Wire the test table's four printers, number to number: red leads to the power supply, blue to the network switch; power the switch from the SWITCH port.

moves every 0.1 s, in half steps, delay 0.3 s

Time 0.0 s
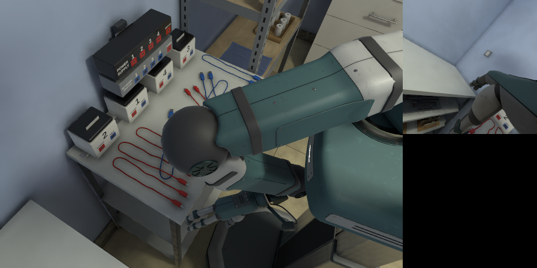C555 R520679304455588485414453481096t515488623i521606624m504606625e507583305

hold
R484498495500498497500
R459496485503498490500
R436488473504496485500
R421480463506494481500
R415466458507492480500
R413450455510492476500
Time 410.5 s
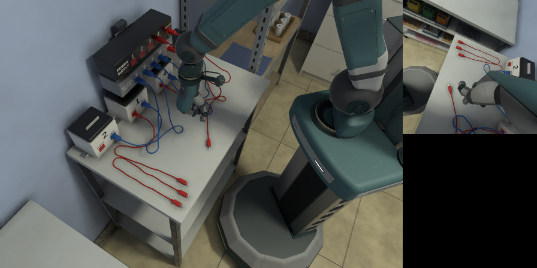C555 R513666388550580534434560455000t551564606i520545619m506540564e565544375

R534534495500598500500
R530538498501598502500
R527542503501598502500
R520546507500596500500
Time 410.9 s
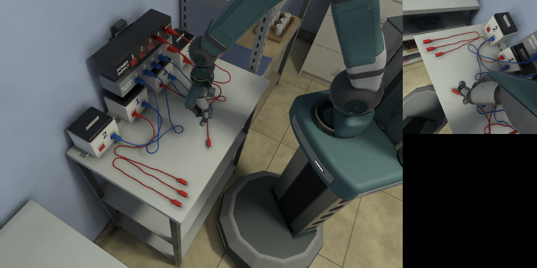C555 R521673387559580487422561517000t551564606i520545619m506540564e565544378

R516550508500592500500
R511552509500582500500
R511552509500572500500
R510550510500554500500
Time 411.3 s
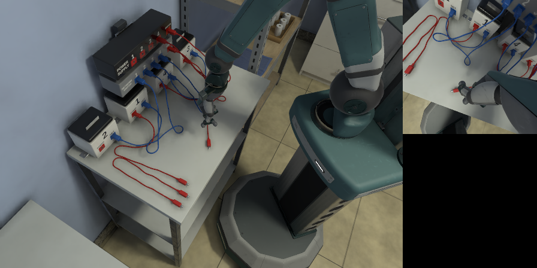C555 R526682386537580452451560563000t551564606i520545619m506540564e564545381

R507546510500538500500
R506540508500524500500
R506530508501514502500
R504518505501508502500
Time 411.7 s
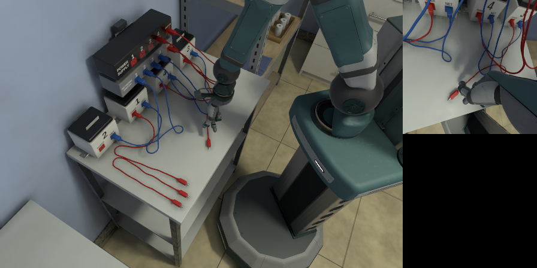C555 R527691387511580441486560578000t551564606i520545619m506540564e557550386

R501508502
hold
hold
hold
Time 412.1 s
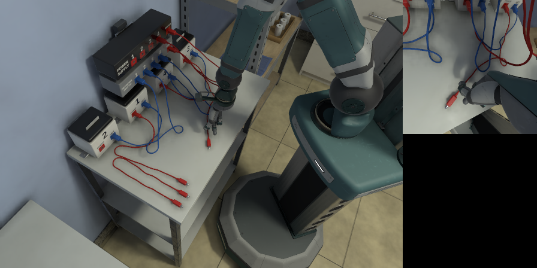C555 R528699389501580440499560580000t551564606i520545619m506540564e552555389

Rt499492506
Rt505491505
Rt506492504
hold
Rt504498499
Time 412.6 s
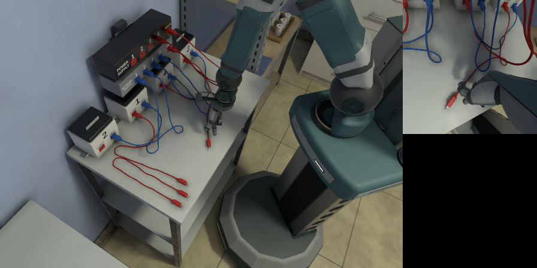C555 R528700389501580440499560580000t551560609i520545619m506540564e552555389

Rt503499499
hold
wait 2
R501504492
R500510483
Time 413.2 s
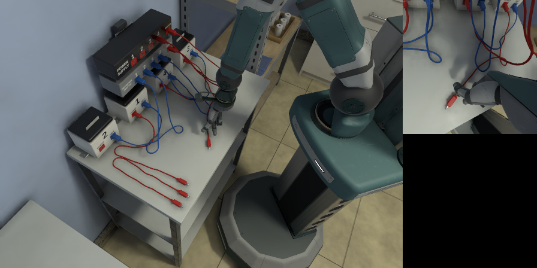C555 R528700389501580440499560580000t559554610i520545619m506540564e552555389

R498516474
R499522471
R500522480
R500522490
R499516498
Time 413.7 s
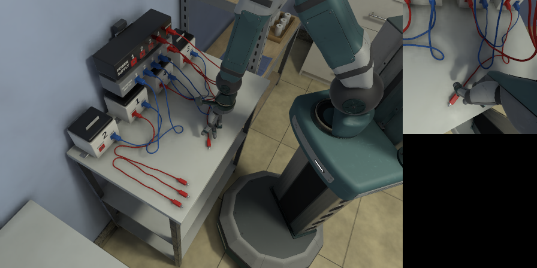C555 R528701386501580440499560580000t559554610i520545619m506540564e550556388

hold
R500502500
hold
hold
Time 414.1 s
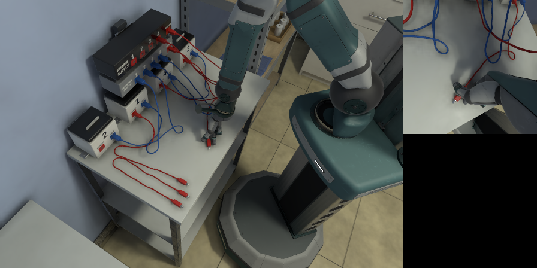C555 R528706383501580440499560580000t559554610i520545619m506540564e546560387

hold
Rt480506503
hold
Rt481505502
Rt481503501i500500501
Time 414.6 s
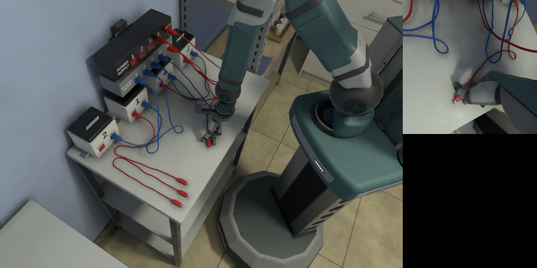C555 R528706383501580440499560580000t558554611i520545619m506540564e546560387

Rt480501502i501500501
Rt480499503
Rt480499503
Rt481499503
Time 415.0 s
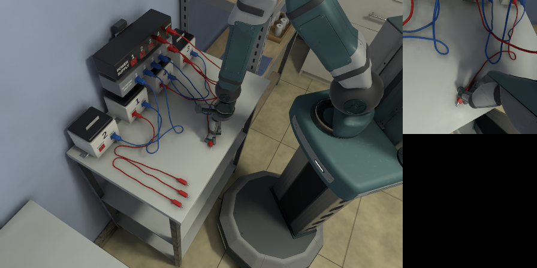C555 R527706383500580440498560580000t545555614i520545620m506540564e546560387

Rt484500503i501500500
hold
hold
R502494499
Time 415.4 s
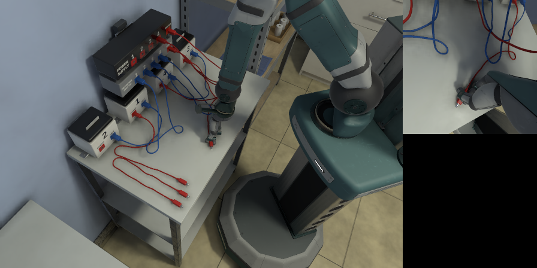C555 R528706383500580440499560580000t545552614i521545620m506540564e546560387

R503486500
R511474505
R517464510500502500500
R518450511500498500500
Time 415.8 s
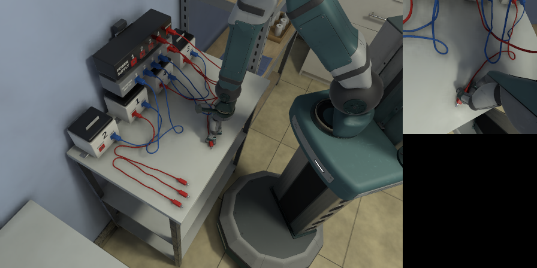C555 R528705383501580440499560580000t545552614i521546621m506540564e546559387

R514444509500494500500
R506456505500492500500
R502474503
hold
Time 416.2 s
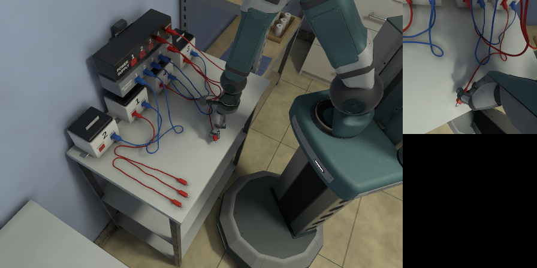C555 R531697385501580440498560580000t545552614i521546621m506540564e553553386

R500498500
hold
hold
R498488504500488500500
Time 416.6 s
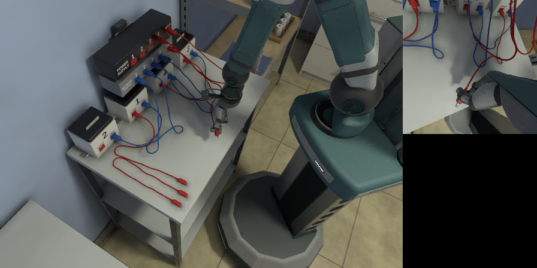C555 R532692386503580440496560580000t545552614i521546621m506540564e560548385

R499474508500474500500
R496452515500452500500
R495434521500432500500
R492424523501416502500
R490426524501410502500
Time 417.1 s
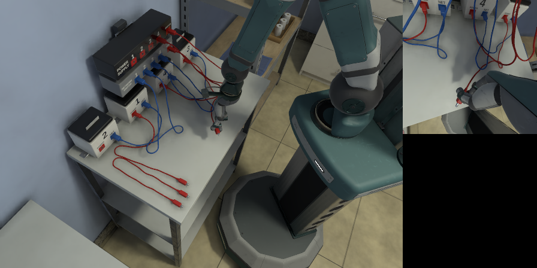C555 R532688387510580441486560579000t545552614i521546621m506540564e562547384

R489432523503408500500
R488440521503406500500
R490446517503404500500
R491450514502402499500
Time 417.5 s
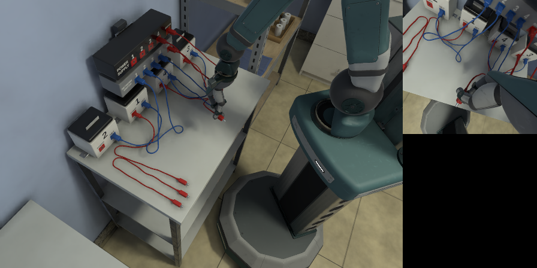C555 R531673392540581457444559558000t545552614i521546621m506540564e573541381

R491450511502400499500
R489450508503398500500
R491454504503398500500
R491458501503398500500
